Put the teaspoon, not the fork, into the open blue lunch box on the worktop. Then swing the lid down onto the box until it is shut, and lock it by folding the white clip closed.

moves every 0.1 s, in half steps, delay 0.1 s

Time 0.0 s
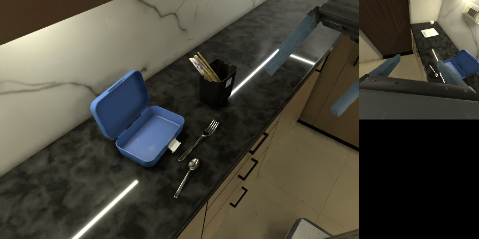C546 R551573336435562455449508586128e676502303

hold
R493512501500498500500
R482528505503496499500
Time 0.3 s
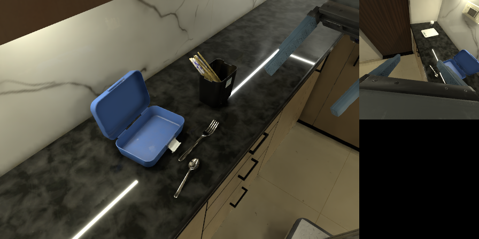C546 R551574336435562455448508585128e675502303

R468552512503492497500
R456572515503490497493
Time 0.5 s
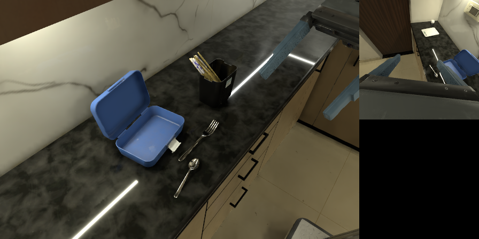C546 R548579337437563454446507584128e671502307

R444590519506488496500
R441592520506486496476
